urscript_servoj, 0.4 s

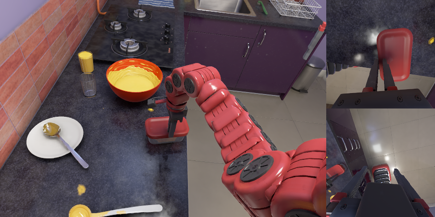R joints 40 34 -29 5 12 -39 41, 665 -121 389, -1 0 -100, -31 -95 0, 80. L joints 54 9 -29 17 -51 -34 -109, 552 328 79, -1 0 -100, 97 25 -1, 11. Torso joints 887. Camera 3 393 743, 71 -3 -70, 5 -99 10
servoj([0.7014, 0.5988, -0.5058, 0.0844, 0.2158, -0.6741, 0.7071]) # right
rq_move(0) # right
servoj([0.9388, 0.1545, -0.4992, 0.2889, -0.8815, -0.5976, -1.9021]) # left
rq_move(219) # left
set_torso([0.887])

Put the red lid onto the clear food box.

rq_move(171) # left
